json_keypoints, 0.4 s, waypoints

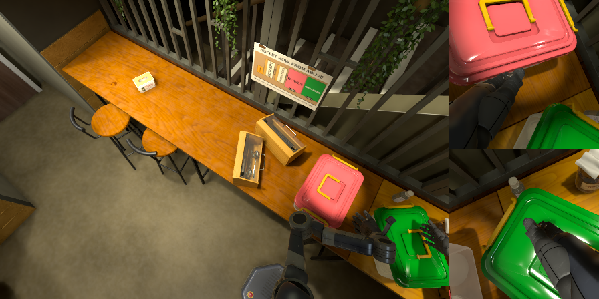R 615 -142 293, -10 81 -58, 66 -39 -65, 29, tips 55 104 74, 26 143 97, 4 153 102, -18 145 97, -40 124 84. L 552 -19 291, 56 -60 -57, -17 -76 63, 30, tips 55 -104 74, 27 -144 97, 5 -153 102, -17 -145 97, -39 -122 86. Base. Camera 84 434 1391, 32 27 -91, 58 -81 -4
{"right": {"points": [627.5, -238.2, 362.6, 599.0, -132.1, 308.4, 631.3, -151.0, 276.7], "thumb": [55.5, 104.0, 74.4], "index": [26.3, 143.0, 96.8], "middle": [4.4, 153.0, 102.1], "ring": [-17.7, 144.8, 97.4], "little": [-40.4, 124.1, 84.0]}, "left": {"points": [485.1, 53.2, 360.2, 547.8, -37.6, 306.9, 556.3, 0.1, 275.9], "thumb": [55.3, -103.8, 74.4], "index": [26.8, -143.6, 97.1], "middle": [4.7, -153.0, 102.3], "ring": [-17.4, -144.6, 97.3], "little": [-39.4, -122.5, 85.6]}, "base": [0.0, 0.0, 0.000]}

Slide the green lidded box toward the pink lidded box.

{"right": {"points": [660.2, -380.9, 362.4, 608.6, -284.0, 308.2, 643.8, -294.8, 276.9], "thumb": [55.5, 104.3, 74.5], "index": [26.3, 143.0, 97.2], "middle": [4.4, 153.0, 102.4], "ring": [-17.0, 144.5, 98.3], "little": [-40.4, 123.8, 84.5]}, "left": {"points": [444.2, -117.3, 359.6, 526.5, -191.1, 306.8, 527.1, -152.7, 276.7], "thumb": [55.8, -103.5, 75.1], "index": [26.7, -143.8, 97.0], "middle": [4.5, -152.8, 102.7], "ring": [-17.3, -144.3, 97.6], "little": [-39.1, -122.1, 86.0]}}
